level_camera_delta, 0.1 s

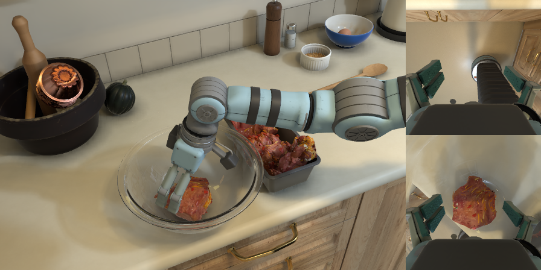R -82 617 553, -29 95 7, 38 5 92, 117. L 161 541 -160, 0 100 0, -37 0 93, 120. Camera 1600, -4 66 75, 100 6 0

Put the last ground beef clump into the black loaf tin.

R500522500501500501500 L500500500
